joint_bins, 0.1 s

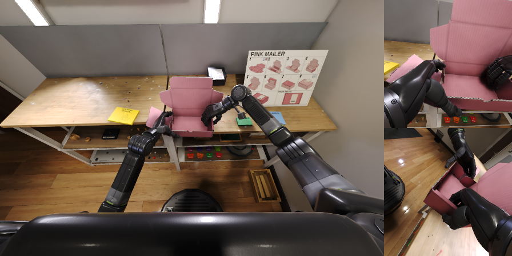R joints 47 25 -43 75 82 -80 -66, 487 -101 23, 0 6 -100, -8 99 6, 14, tips 16 34 123, 21 64 124, 4 63 124, -12 62 121, -27 63 109. L joints -1 13 -16 116 13 -45 50, 463 88 50, 36 -64 -68, -93 -30 -20, 96, tips 16 21 118, 20 -115 118, 4 -115 120, -13 -116 117, -27 -109 99. Torso joints 308. Base. Head 0 54. Camera 75 0 587, 56 0 -83, 0 -100 0

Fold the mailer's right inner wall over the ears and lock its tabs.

128 128 128 128 128 128 128 0 128 128 128 128 128 128 128 128 128 128 128 128 128 128 128 130 131 128 130 134 123 128 255 128 129 127 128 127 127 128 127 127 128 127 128 128 128 128 128 128 128 128 128 128
